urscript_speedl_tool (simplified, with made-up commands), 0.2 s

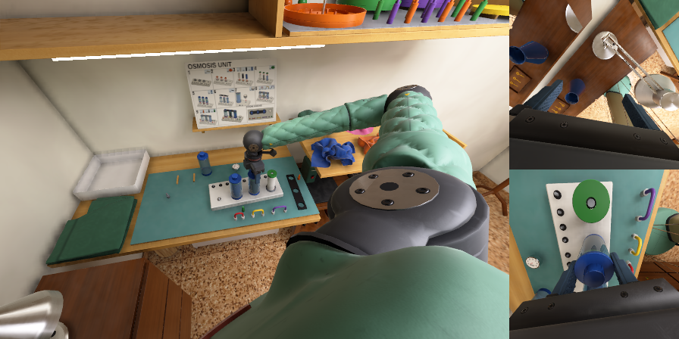R 0 675 597, 0 100 0, 43 0 -90, 59. L -643 322 -113, 0 100 0, 73 0 68, 110. Base. Head -43 46. Camera 836, 0 73 69, 100 0 0

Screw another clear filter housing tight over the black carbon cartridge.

right: speedl(in_tool([0.003, 0.002, 0.001, 0.00, 0.00, 0.65]), a=5)
right: rq_move(142)
left: speedl(in_tool([0.000, 0.000, 0.000, 0.00, 0.00, 0.00]), a=5)
left: rq_move(0)
set_base([0.000, 0.000, 0.00])
set_head([0.00, 0.00])
